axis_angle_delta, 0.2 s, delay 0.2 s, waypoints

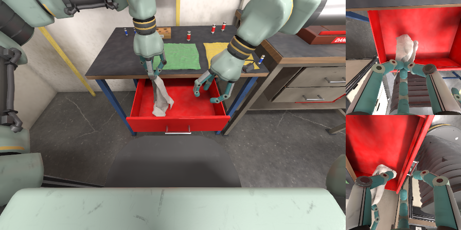R 401 -130 884, 0 32 -95, -97 22 7, 50, tips 0 -33 146, 28 16 146, -29 17 146. L 489 58 900, 3 -1 -100, 47 -88 2, 1, tips 0 8 144, 8 -3 143, -8 -4 144. Base. Head 0 55. Camera 97 -18 1189, 57 1 -82, 0 -100 -1

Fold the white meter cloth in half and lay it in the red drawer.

right position: 1.5 -2.5 1.5; rotation: 0.93 -0.17 0.32 12.8; gripper: 5.0; thumb: 0.0 0.0 0.0; index: 0.0 0.0 0.0; middle: -0.1 0.0 0.0
left position: -1.0 0.0 7.0; rotation: -0.06 -0.39 0.92 7.6; gripper: 0.0; thumb: 0.0 -1.0 -0.6; index: -1.3 0.6 -0.8; middle: 1.4 0.8 -1.0
base: 0.0 0.1 0.0
